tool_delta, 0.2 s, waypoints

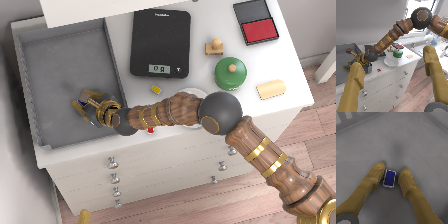R -152 1457 558, -59 63 50, 64 -1 77, 26. L -57 1158 175, 40 7 91, 85 -41 -34, 100. Camera 1479, 5 94 34, 100 -6 0

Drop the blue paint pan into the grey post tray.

R510500451500500500511 L501500500500500500500
